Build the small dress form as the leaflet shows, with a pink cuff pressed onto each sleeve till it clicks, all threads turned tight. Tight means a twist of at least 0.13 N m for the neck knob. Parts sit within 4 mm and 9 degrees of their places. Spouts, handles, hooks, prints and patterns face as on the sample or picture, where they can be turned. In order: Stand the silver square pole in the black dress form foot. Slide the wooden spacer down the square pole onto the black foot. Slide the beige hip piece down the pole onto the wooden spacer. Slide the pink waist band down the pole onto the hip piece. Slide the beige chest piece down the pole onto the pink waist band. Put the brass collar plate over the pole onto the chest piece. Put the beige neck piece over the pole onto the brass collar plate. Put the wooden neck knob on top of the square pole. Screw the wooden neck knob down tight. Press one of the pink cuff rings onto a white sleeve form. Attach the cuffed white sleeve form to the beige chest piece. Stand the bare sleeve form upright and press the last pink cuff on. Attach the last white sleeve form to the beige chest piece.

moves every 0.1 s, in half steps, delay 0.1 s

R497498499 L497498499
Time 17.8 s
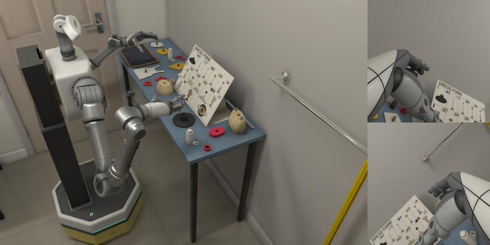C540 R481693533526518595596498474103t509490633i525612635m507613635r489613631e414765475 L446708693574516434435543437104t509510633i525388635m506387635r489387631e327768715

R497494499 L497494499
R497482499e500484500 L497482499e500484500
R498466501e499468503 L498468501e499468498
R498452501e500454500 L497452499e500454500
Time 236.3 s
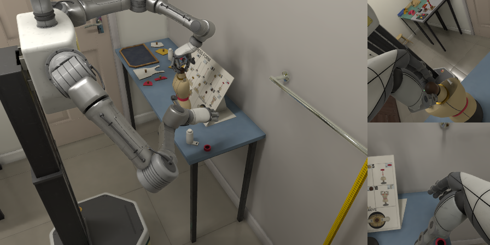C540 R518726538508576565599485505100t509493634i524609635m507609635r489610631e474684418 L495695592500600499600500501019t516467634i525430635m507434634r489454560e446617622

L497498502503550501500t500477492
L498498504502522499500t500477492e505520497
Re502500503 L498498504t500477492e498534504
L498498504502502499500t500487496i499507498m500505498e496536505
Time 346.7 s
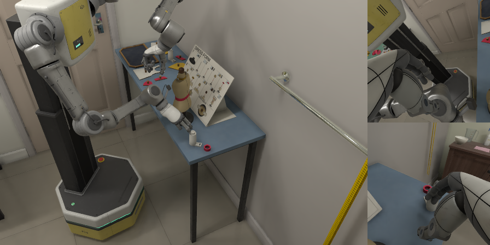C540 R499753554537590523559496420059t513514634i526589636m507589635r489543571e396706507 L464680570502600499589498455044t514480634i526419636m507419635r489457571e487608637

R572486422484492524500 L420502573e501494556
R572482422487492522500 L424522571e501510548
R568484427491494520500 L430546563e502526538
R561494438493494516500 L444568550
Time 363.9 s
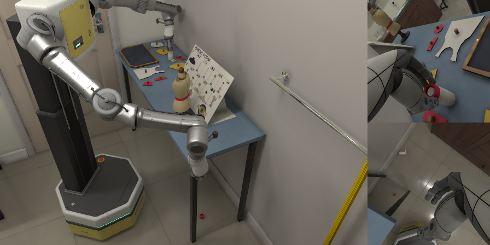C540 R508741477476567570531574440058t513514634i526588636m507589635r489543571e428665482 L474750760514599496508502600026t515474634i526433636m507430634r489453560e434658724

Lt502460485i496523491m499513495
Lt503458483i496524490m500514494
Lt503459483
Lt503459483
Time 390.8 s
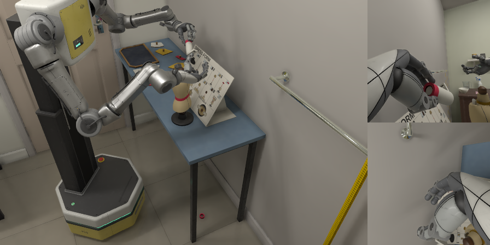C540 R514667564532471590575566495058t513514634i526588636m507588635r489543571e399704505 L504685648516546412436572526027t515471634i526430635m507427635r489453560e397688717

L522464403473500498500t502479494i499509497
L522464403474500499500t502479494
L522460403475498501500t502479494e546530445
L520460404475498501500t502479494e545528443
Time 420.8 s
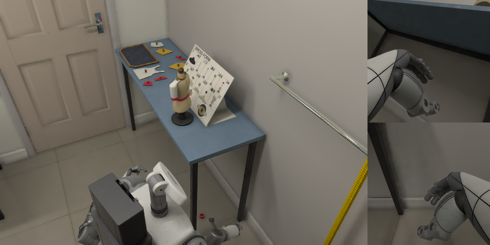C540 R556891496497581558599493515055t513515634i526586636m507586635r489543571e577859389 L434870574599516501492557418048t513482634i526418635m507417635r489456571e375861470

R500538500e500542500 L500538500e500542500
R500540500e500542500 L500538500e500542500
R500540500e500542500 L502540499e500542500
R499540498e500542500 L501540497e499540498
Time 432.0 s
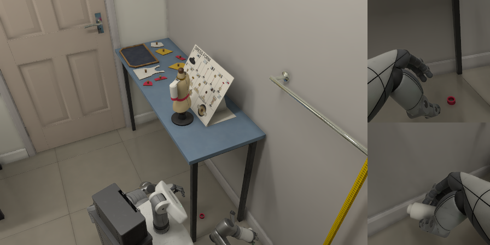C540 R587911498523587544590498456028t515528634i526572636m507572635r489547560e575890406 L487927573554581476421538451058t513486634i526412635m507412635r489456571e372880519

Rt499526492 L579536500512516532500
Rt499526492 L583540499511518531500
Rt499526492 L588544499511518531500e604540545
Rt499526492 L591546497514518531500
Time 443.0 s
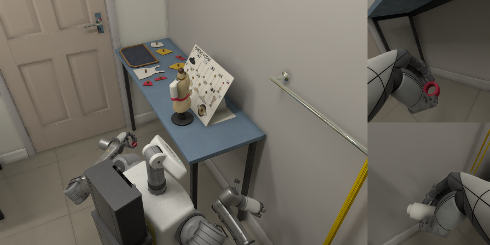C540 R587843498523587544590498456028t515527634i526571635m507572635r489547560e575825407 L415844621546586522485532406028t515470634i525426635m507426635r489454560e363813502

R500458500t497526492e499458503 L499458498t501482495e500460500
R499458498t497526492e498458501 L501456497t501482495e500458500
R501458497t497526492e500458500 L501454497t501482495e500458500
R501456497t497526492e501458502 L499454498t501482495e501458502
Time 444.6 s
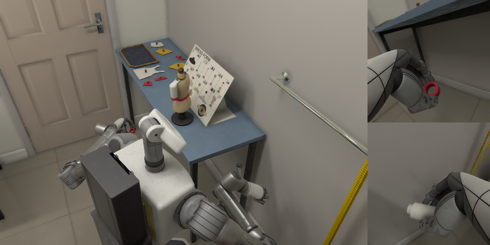C540 R587816498523587544590498456028t515527634i526571635m507572635r489547560e575795406 L415817621546586522485532406028t515470634i525426635m507426635r489454560e363783502

Rt496526492 Lt501482495
Rt496526492 Lt501482495
R501496497t496526492 Lt501482495
R501492497t496526492 L501492497t501482495
R500488500t496526492e499490503 L501486497t501482495e498488501
R500480500t496526492e498482504 L499478498t501482495e500480500
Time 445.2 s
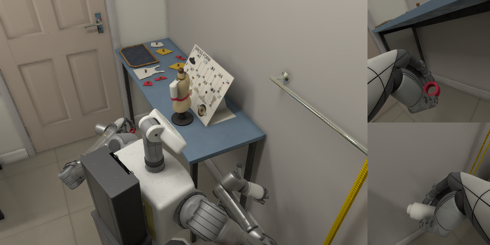C540 R587816498523587544590498456028t515527634i526571635m507572635r489547560e575795406 L415817621546586522485532406028t515470634i525426635m507426635r489454560e363783502

R499472498t496526492e498474501 L499472498t501482495e500472500
R500468496t496526492e500468500 L499466498t501482495e500468500
R501462497t496526492e501462502 L499460498t501482495e500462500
R501454497t496526492e500458504 L501454497t501482495e500460500
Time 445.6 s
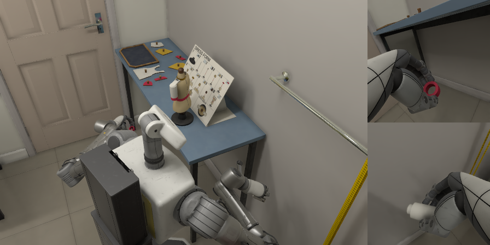C540 R587811498523587544590498456028t515527634i526571635m507572635r489547560e575790406 L415812621546586522485532406028t515470634i525426635m507426635r489454560e363778502

R499448498t496526492e500456504 L501448497t501482495e498456501
R499446498t496526492e501456506 L499444498t501482495e498454501
R499452498t496526492e500458504 L499450498t501482495e499456503
R501458497t496526492e499458503 L501456497t501482495e501460502
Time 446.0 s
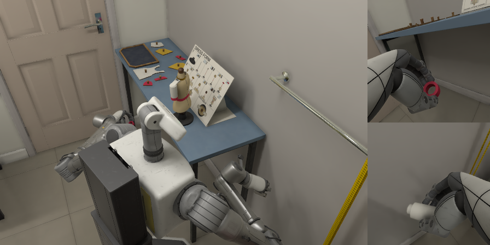C540 R587799498523587544590498456028t515527634i526571635m507572635r489547560e575779407 L415800621546586522485532406028t515470634i525426635m507426635r489454560e363766502

R501456497t496526492e499458503 L501456497t501482495e501458502
R501454497t496526492e499458503 L499454498t501482495e501458502
R499458498t496526492e499458503 L499458498t501482495e501458502
R499458498t496526492e499458503 L499458498t501482495e501458502
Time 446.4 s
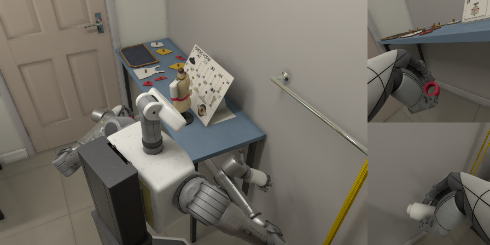C540 R587791498523587544590498456028t515527634i526571635m507572635r489547560e575772407 L415792621546586522485532406028t515470634i525426635m507426635r489454560e363760502

R499454498t496526492e499458503 L501454497t501482495e501458502
R501456497t496526492e499458503 L501454497t501482495e501458502
R501458497t496526492e501458502 L499458498t501482495e501458502
R501456497t496526492e501458502 L499456498t501482495e501458502
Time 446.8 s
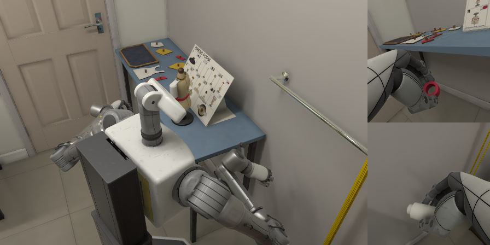C540 R587782498523587544590498456028t515527634i526571635m507572635r489547560e575763407 L415784621546586522485532406028t515470634i525426635m507426635r489454560e363751502

R499456498t496526492e499458503 L499454498t501482495e501458502
R499458498t496526492e499458503 L501456497t501482495e501458502
R499458498t496526492e499458503 L501458497t501482495e501458502
R501454497t496526492e501456502 L501454497t501482495e501458502
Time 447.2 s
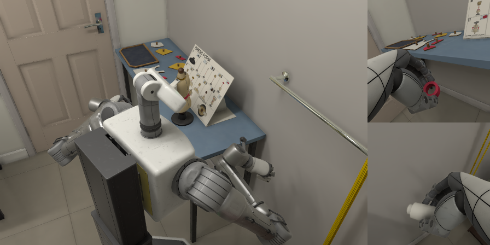C540 R587774498523587544590498456028t515527634i526571635m507572635r489547560e575754407 L415775621546586522485532406028t515470634i525426635m507426635r489454560e363742502

R501454497t496526492e501456502 L499454498t501482495e501458502
R501458497t496526492e499458503 L499454498t501482495e501458502
R499458498t496526492e499458503 L499456498t501482495e501458502
R499456498t496526492e499458503 L501454497t501482495e500456500
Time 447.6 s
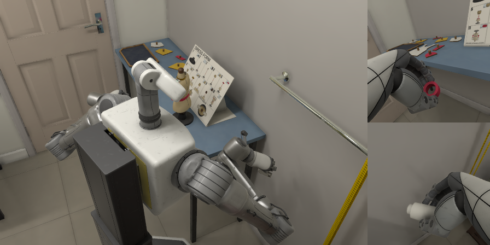C540 R587765498523587544590498456028t515527634i526571635m507572635r489547560e575745407 L415766621546586522485532406028t515470634i525426635m507426635r489454560e363733502

R499456498t496526492e499456503 L501456497t501482495e500458500
R500454496t496526492e501456502 L501454497t501482495e501456502
R500456496t496526492e501456502 L499456498t501482495e501458502
R501456497t496526492e499458503 L499454498t501482495e501458502
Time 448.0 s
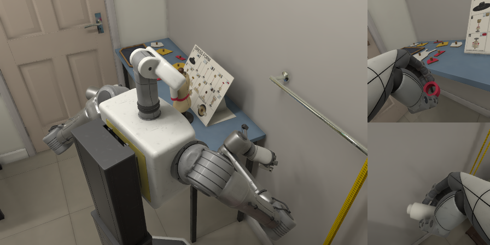C540 R587756498523587544590498456028t515527634i526571635m507572635r489547560e575736407 L415757621546586522485532406028t515470634i525426635m507426635r489454560e363724502

R499456498t496526492i499487496e499458503 L499454498t501482495e500458500
R499458498t496526492e499458503 L501456497t501482495e500458500
R501458497t496526492e499458503 L500456496t501482495e500458500
R501454497t496526492e499458503 L500454496t501482495e500458500
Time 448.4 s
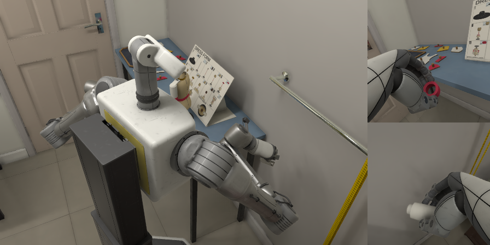C540 R587747498523587544590498456028t515527634i527571635m507572635r489547560e575727407 L415748621546586522485532406028t515470634i525426635m507426635r489454560e363715502

R500454496t496526492e499456503 L499454498t501482495e501458502
R498456497t496526492e501456502 L499456498t501482495e501458502
R499458498t496526492e501458502 L501456497t501482495i498509498e501458502
R501456497t497526492e499458503 L501456497t501482495e501458502
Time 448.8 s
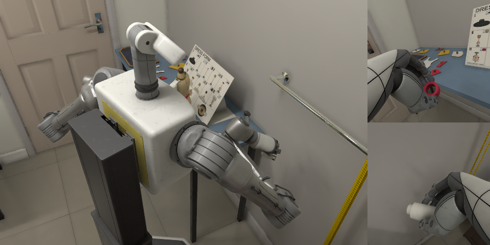C540 R587738498523587544590498456028t515527634i527571635m507572635r489547560e575718407 L415739621546586522485532406028t515470634i525426635m507426635r489454560e363706502

R501456497t497526492e499458503 L499454498t501482495e501458502
R501456497t497526492e499458503 L499454498t501482495e501458502
R499460498t497526492e499458503 L500458496t501482495e501460502
R498464497t497526492e500458500 L500462496t501482495e503460501
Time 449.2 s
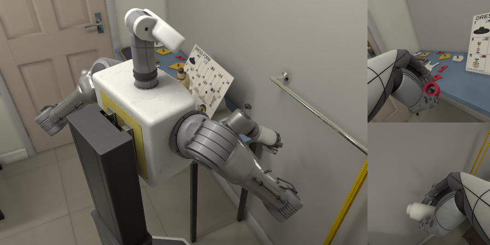C540 R587729498523587544590498456028t515527634i527571635m507572635r489547560e575709407 L415730621546586522485532406028t515470634i524426635m507426635r489454560e363697502

R500470496t497526492e499460498 L501470497t501482495e503464501
R500476496t497526492e498472501 L501476497t501482495e503472501
R501484497t497526492e499484503 L501482497t501482495e501484502
Rt497526492e499494503 Lt501482495
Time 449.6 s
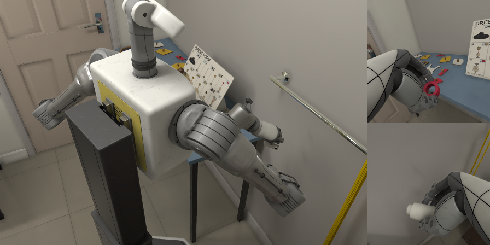C540 R587723498524587544590498456028t515527634i527571635m507572635r489547560e575702406 L415724621546586522485532406028t515470634i524426635m507426635r489454560e363689502

Rt497526492 L499494498t501482495
Rt497526492 Lt501482495
R498496497t497526492 Lt501482495
Rt497526492 Lt501482495
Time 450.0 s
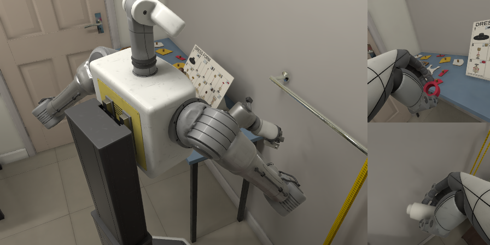C540 R587722498523587544590498456028t515527634i527571635m507572635r489547560e575701406 L415723621546586522485532406028t515470634i524426635m507426635r489454560e363689502

Rt497526492 Lt501482495
R497500499500498500500t497526492 Lt501482495
R494502501500494500500t498526492 Lt501482495
R486504508500484500500t498526492 Lt500482495
R478508513500474500500t498526492i497487496 Lt500482495
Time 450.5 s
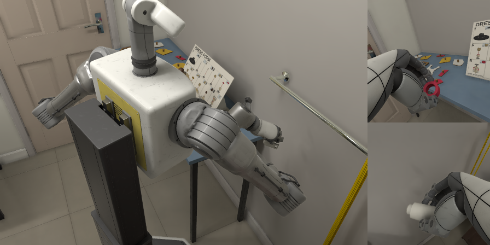C540 R586722498523587544590498457028t515527634i527571635m507572635r489547560e575701406 L415723621546586522485532406028t515470634i524426635m507426635r489454560e363689502

R474512518501468502500t498526492e516488484 Lt500482495
R470514520501464502500t498526492e520484483 Lt500482495
R469514523503462501500t498526492e520482483 Lt500482495
R468514524503460501500t498526492 Lt500482495
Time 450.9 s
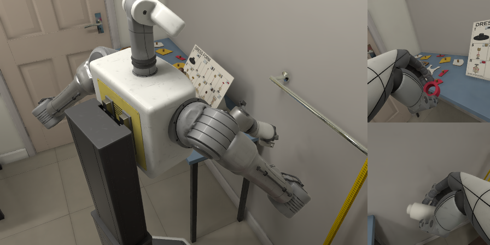C540 R580725503512587548598498478028t515527634i527571635m507572635r489547560e577699403 L415723621546586522485532406028t515470634i524426635m507426635r489454560e363689502

R469516523501460502500t498526492m499488495 Lt500482495
R469516523501460502500t498526492 Lt500482495
R469514523503462501500t498526492e521482492 Lt500482495
R469514523503462501500t498526492e523478496 Lt500482495
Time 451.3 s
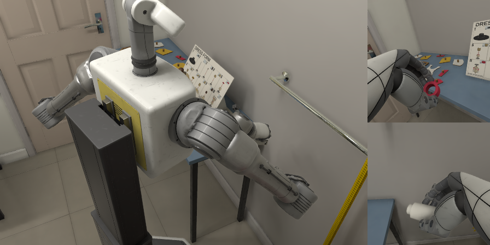C540 R572729509496587550600499510028t515527634i527571635m507572635r489547560e582695400 L415723621546586522485532406028t515470634i524426635m507426635r489454560e363689502

R470516525501462502500t498526492 Lt500482495
R469516526501460502500t498526492 Lt500482495
R468514524501460502500t498526492 Lt500482495
R468514524501460502500t498526492e520478507 Lt500482495
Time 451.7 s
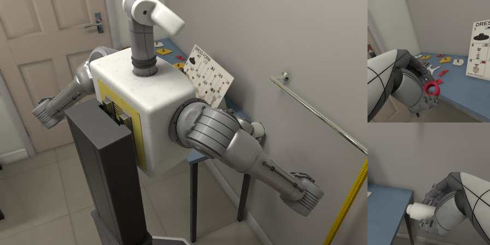C540 R565733515482586547593499537028t515527634i527571635m507572635r489547560e585691400 L415723621546586522485532406028t515470634i524426635m507426635r489454560e363689502

R469514526503462501500t498526492e521476511 Lt500482495
R470514525503462501500t498526492 Lt500482495
R470514525501462502500t498526492 Lt500482495
R469514526501462502500t498526492 Lt500482494
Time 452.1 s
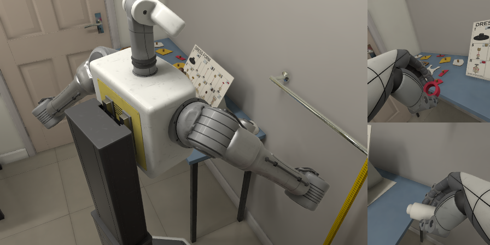C540 R558736519471586542581499558028t515527634i527571635m507572635r489547560e588688402 L415723621546586522485532406028t515470634i524426635m507426635r489454560e363688502

R467514527501462502500t498526492 Lt500482494
R468516528501460502500t498526492 Lt500482495
R470514527503460501500t498526492e519468544 Lt499482495
R470514527503462501500t498526492 Lt499483495
